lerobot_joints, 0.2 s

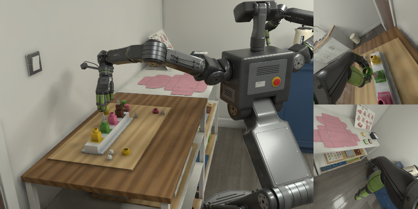R joints -1 114 33 122 -78 74 -136, 383 -306 313, 0 0 -100, 100 0 0, 96, tips 15 -12 123, 21 106 124, 4 106 125, -13 107 122, -28 104 102. L joints 28 118 -49 84 90 -102 133, 145 704 170, 0 0 -100, 94 -35 1, 27, tips 15 -27 124, 24 -68 125, 6 -68 125, -10 -43 56, -22 -42 51. Torso joints 343. Base. Camera -1220 925 707, 88 -31 -36, -34 -94 -3
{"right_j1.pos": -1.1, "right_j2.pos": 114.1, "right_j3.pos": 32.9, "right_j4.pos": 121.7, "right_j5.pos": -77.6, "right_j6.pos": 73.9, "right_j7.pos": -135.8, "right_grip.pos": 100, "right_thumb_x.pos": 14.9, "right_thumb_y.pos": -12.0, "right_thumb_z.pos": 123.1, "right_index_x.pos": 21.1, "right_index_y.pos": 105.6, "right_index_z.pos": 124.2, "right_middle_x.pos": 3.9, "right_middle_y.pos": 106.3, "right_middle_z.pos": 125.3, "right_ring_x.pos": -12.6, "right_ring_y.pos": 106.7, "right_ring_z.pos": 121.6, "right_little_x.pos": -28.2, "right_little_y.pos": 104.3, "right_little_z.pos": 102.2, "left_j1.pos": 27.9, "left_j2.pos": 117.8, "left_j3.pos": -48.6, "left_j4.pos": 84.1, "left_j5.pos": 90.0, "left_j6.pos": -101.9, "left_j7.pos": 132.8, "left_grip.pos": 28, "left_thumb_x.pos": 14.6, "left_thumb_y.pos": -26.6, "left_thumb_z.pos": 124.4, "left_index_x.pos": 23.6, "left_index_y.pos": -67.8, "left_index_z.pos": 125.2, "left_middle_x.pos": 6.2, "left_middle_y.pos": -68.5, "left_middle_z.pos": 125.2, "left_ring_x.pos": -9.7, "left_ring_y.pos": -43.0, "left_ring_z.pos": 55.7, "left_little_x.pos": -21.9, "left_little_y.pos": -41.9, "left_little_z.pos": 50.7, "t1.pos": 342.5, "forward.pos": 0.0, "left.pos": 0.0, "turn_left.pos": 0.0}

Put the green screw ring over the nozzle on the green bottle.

{"right_j1.pos": -1.1, "right_j2.pos": 114.1, "right_j3.pos": 32.9, "right_j4.pos": 121.7, "right_j5.pos": -77.6, "right_j6.pos": 73.9, "right_j7.pos": -135.8, "right_grip.pos": 100, "right_thumb_x.pos": 14.9, "right_thumb_y.pos": -12.0, "right_thumb_z.pos": 123.1, "right_index_x.pos": 21.1, "right_index_y.pos": 105.6, "right_index_z.pos": 124.3, "right_middle_x.pos": 3.9, "right_middle_y.pos": 106.3, "right_middle_z.pos": 125.3, "right_ring_x.pos": -12.6, "right_ring_y.pos": 106.7, "right_ring_z.pos": 121.6, "right_little_x.pos": -28.2, "right_little_y.pos": 104.3, "right_little_z.pos": 102.2, "left_j1.pos": 25.4, "left_j2.pos": 118.6, "left_j3.pos": -48.7, "left_j4.pos": 84.1, "left_j5.pos": 91.8, "left_j6.pos": -99.8, "left_j7.pos": 133.1, "left_grip.pos": 12, "left_thumb_x.pos": 17.1, "left_thumb_y.pos": -47.1, "left_thumb_z.pos": 118.0, "left_index_x.pos": 21.8, "left_index_y.pos": -56.4, "left_index_z.pos": 122.2, "left_middle_x.pos": 5.4, "left_middle_y.pos": -58.0, "left_middle_z.pos": 121.2, "left_ring_x.pos": -9.8, "left_ring_y.pos": -43.2, "left_ring_z.pos": 55.6, "left_little_x.pos": -21.2, "left_little_y.pos": -41.1, "left_little_z.pos": 51.1, "t1.pos": 343.0, "forward.pos": 0.2, "left.pos": 0.1, "turn_left.pos": 0.0}
